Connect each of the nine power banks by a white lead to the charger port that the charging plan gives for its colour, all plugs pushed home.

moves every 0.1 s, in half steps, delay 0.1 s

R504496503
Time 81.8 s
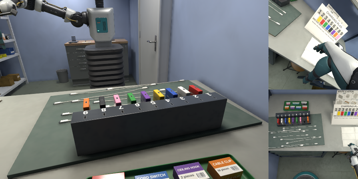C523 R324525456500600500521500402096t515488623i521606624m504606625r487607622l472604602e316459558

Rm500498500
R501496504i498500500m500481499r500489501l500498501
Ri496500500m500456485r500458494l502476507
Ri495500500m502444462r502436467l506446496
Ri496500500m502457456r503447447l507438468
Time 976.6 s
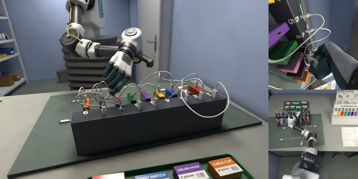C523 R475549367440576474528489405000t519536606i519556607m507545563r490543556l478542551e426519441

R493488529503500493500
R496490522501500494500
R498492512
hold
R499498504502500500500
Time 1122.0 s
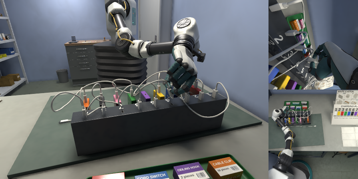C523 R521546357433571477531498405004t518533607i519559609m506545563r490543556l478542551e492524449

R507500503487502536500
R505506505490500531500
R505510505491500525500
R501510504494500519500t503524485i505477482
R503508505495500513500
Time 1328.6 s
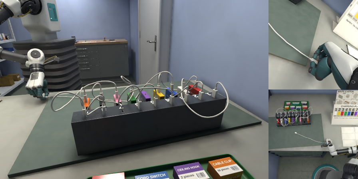C523 R384585431512599502513500401001t518534606i518557608m506545563r490543556l478542551e297514453

hold
hold
R500498500t500505498i501494497
Rt500502499i500498499
Rt500499500i500501500
R504498503t500496500i499503500
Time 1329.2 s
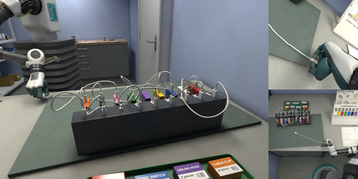C523 R383585430512599502513500401002t518534606i518558608m506545563r490543556l478542551e297513452

Rt500495500i499505500
hold
Rt500499500i500503500m500499504r500499502l500499502
Rm500498507r500499504l500499503
Rm500498508
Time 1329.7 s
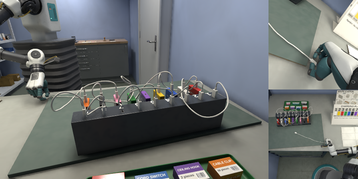C523 R384585431512599502513500401008t518530606i518563608m506543566r490542558l478541553e297514453

Rm500500506r500498506l501499505
Rm500501505r500499505l501499504
Rr500500503l501499504
Rr500500502
Rm500500501r500500502
Rl500500501
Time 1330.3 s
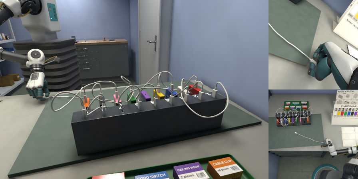C523 R384585431512599502513500401008t518530606i518563608m506543574r490541565l479539559e297514453

hold
R502486500
R504464499496498501500
R511438498486496508500
R520418500472496517500
R520408504468494531500
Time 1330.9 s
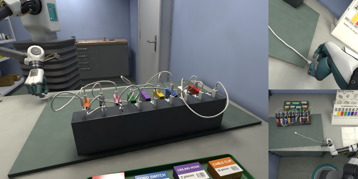C523 R384577429509600496515495401008t518530606i518563608m506543574r490541566l479539559e300508447

R510410514473494544500
R501436518488488551500
R497478516506478554500
R495512507517470552500
R494526501523466549500
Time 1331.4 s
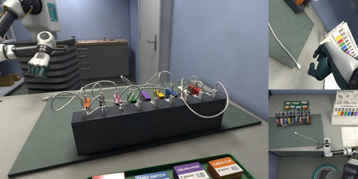C523 R384563432473595484531493405008t518530606i518563608m506543574r490541566l479539559e310526456

R494528499526462548500
R494526499528460544500
R492522500529460542500
R492518500529460540500
R492516499531460538500
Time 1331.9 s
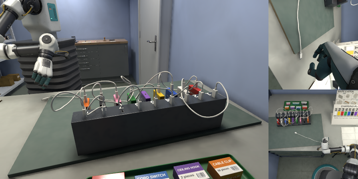C523 R380569431442581491556531423008t518530606i518563608m506543574r490541566l479539559e315523451

R490512498534460537500
R493508497535458533500
R492506499535456531500
R493504497538456527500
R493500497538458525500
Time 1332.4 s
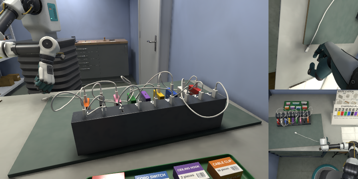C523 R377572430424563487563567461008t518530606i518563608m506543574r490541566l479539559e319518445

R493496497540456524500
R494494497541456522500
R496492497543456518500
R496490497544456514500
R499486496545458510500
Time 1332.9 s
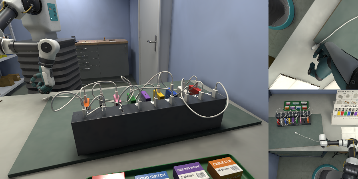C523 R375571428419555478553584512008t518530606i518563608m506543574r490541566l479539559e323512440

R500484498548458507500
R502482498548458503500
R504482499547458499500
R508480501550458495500
R509478504550460491500
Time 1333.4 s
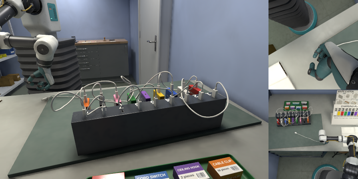C523 R375568427427563472537570562008t518530606i518563608m506543574r490541566l479539559e327505435

R511474504549462489500
R513472505548462485500
R515470507548464481500
R517468509547464476500
R521468510546466472500
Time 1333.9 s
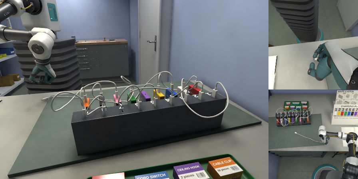C523 R379563428445582482517532593008t518530606i518563608m506543574r490541566l479539559e330497431

R522472510545468468500
R521494510538472469500
R515530509526480472500
R507558507512488478500
R499568506503494484500
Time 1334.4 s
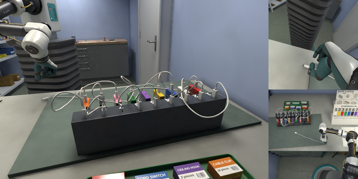C523 R385564431471596499497500600008t518530606i518563608m506543574r490541566l479539559e331499432

R497566506498496489500
R497558504497498493500
R500546502497498495500
R498534502497498495500
R499520504
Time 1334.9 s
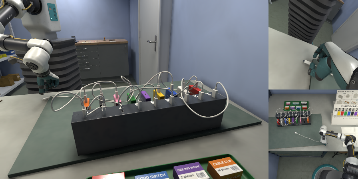C523 R385579431478598498494501600008t518530606i518563608m506543574r490541566l479539559e331510437

hold
R500498502
hold
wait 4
R498496502
hold
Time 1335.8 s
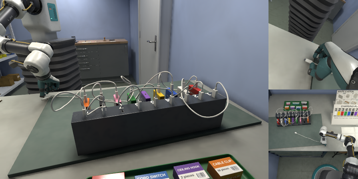C523 R385581431479598497494502600008t518530606i518563608m506543574r490541566l479539559e330510437

hold
hold
R500506502501502496500
R500516502499504494500
R499516504499504494500
R499512504
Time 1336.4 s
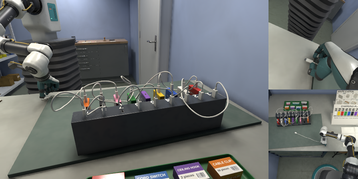C523 R384583431482598497496502600008t518530606i518563608m506543574r490541566l479539559e329510438

R499510504
R500512502
R500510502
R500508502
R502504502
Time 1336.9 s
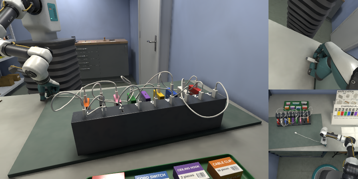C523 R384587431483598498496502600008t518530606i518563608m506543574r490541566l479539559e330513439

R502502502
hold
hold
hold
Rt500505500i500495500
hold
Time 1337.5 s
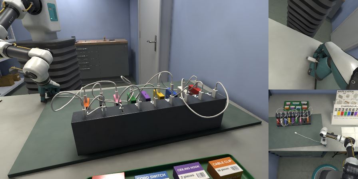C523 R384587431483598498496502600007t518531606i518562608m506543574r490541566l479539559e330514440

Ri501495500
Ri501494500
Rt500498500i500498499
Rt500502498i500496497m500500498r500500499l500500499
Rt501506496i501494495m500500497r500500497l501500497
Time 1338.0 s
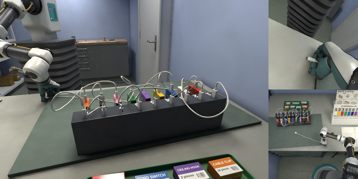C523 R384587431483598498496502600003t517533606i518557608m507543574r490541566l479539559e330514440

Rt501507496m500500497
Rt501507497i501493497m500500497r500500497
Rm500500497r500500497l501500498
Rm500500497l500500498
Rm500500497r500500497l500500498
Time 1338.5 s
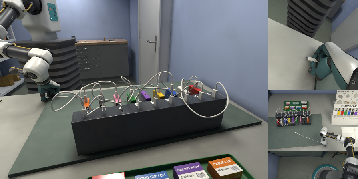C523 R384587431483598498496502600000t518535605i519557608m507544569r490541561l479539555e330514440

Rm500500497r500500497l500500498
hold
Rm500500497r500501497l500501498
R500496502
R500492502
R500488502m500501498r499501499l500501499
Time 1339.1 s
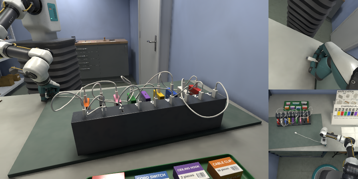C523 R384587431483598498496502600000t518535605i518557608m507544564r490541557l479540552e330514440

R500482502
R500482502
R500486502
hold
hold
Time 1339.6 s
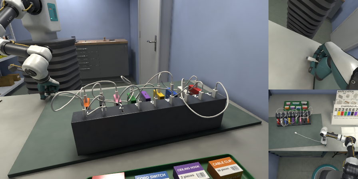C523 R384584431483598497496502600001t518535605i518557608m507545563r490542556l478541552e329511438

hold
Rt502512494i503488493m500500501r500501500
Rt502520489i504481487
Rt503522487i505479485
Rt503523486i505479485
hold
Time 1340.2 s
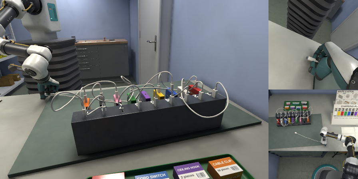C523 R384585431483598498496502600000t518535606i519556607m507545563r490543556l478541552e329511438

Rt503523485m500500499
hold
R500486502
R500468500500504502500
R498454491503512507500
R495448483506526513500
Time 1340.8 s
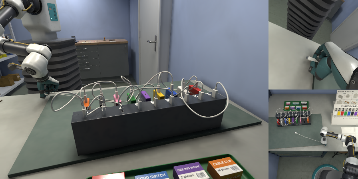C523 R384581431482598498498502600000t518536606i519556607m507545562r490543557l478541552e328506435

R495448475508538520500
R495444471510544524500
R499442471510544522500
R500446476509540518500
R501454482507532516500
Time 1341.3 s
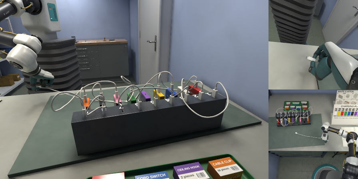C523 R383568425467594514531497595000t518536606i519556607m507545562r490543556l478541552e330495430

R501464486506524511500
R501476494505514507500
R500486498
R500494502500502502500
hold
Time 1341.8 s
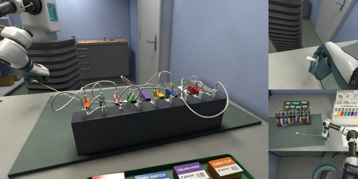C523 R383562422463590523545495589000t518536606i519556607m507545562r490543557l478541552e331493429

hold
hold
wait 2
R497496504
hold
hold
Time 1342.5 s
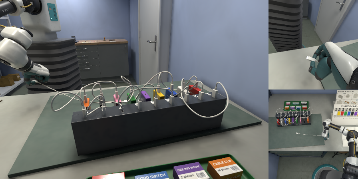C523 R383562422463590523545496589000t517536605i519556607m507545562r490543557l478541552e331492429

hold
hold
B501500500
R499496504 B506501500
B512501500
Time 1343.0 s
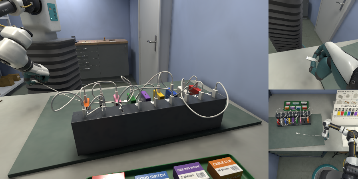C523 R383562422463590523545496589000t517536605i519556608m507545562r490543556l478541552e332492429

B518502500
B524503500
B530503500
B535503500
B539504499
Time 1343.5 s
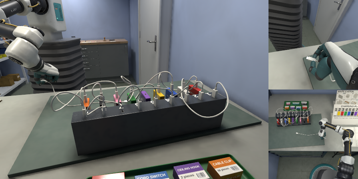C523 R398562422463590523545496589000t517536605i519556608m507545562r490543557l478541552e346492429

B543505499
B546505500
B548505500
B550505500
B552506500
